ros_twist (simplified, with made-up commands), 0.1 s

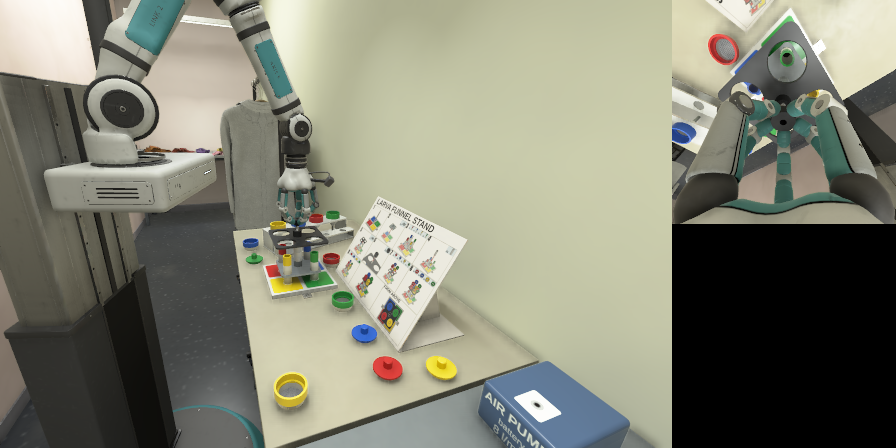R 391 178 196, 0 0 -100, -97 -23 0, 25, tips 0 -21 145, 19 -6 145, 12 16 145, -12 16 144, -20 -6 145. Base. Camera 442 -684 473, 7 94 -32, 100 -7 2

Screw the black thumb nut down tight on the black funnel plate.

twist: {linear: {x: 0.001, y: -0.001, z: -0.022}, angular: {x: 0.00, y: 0.00, z: 0.00}}
gripper: {position: 0.010}
thumb: {thumb_x: 0.000, thumb_y: 0.000, thumb_z: 0.000}
index: {index_x: 0.000, index_y: 0.000, index_z: 0.000}
middle: {middle_x: 0.000, middle_y: 0.000, middle_z: 0.000}
ring: {ring_x: 0.000, ring_y: 0.000, ring_z: 0.000}
little: {little_x: 0.000, little_y: 0.000, little_z: 0.000}
cmd_vel: {linear: {x: 0.000, y: 0.000}, angular: {z: 0.00}}
